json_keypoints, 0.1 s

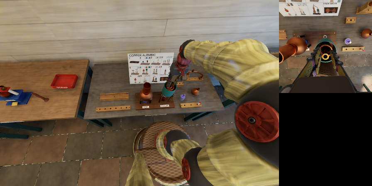R 411 -68 291, 0 0 -100, 1 -100 0, 32. Base. Camera 38 187 872, 47 -3 -88, -6 -100 0
{"arm": {"points": [410.9, -67.6, 411.3, 410.8, -41.5, 291.2, 411.4, -93.6, 291.3]}, "base": [0.0, 0.0, 0.000]}

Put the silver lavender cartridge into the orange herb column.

{"arm": {"points": [409.7, -68.8, 432.3, 410.6, -45.9, 312.2, 411.1, -92.1, 312.3]}}
